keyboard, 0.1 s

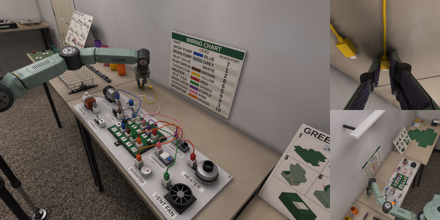R -139 564 1107, -14 88 46, -96 0 -29, 15. Base. Camera 1450, 2 57 82, 100 -3 0

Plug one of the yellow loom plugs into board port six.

> r10 w1 k2 l1 x15
